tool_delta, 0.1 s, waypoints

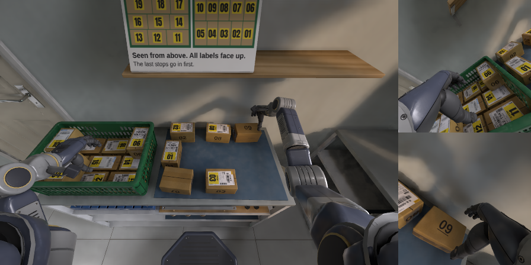R 320 597 583, -1 100 0, -4 -1 100, 96, tips 15 -9 124, 21 102 125, 4 103 125, -12 102 122, -28 102 104. L -385 468 279, 0 97 25, 1 25 -97, 77, tips 15 -1 125, 21 -93 125, 4 -93 125, -13 -93 121, -27 -94 107. Base. Head 0 50. Camera 748, 0 77 64, 100 0 0

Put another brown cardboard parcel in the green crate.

R502500518500500500501i500499501m500499500l500500499 L500500501500500501499t500499500i500500500m500500500r500500500l500500500 B500501500 E501500
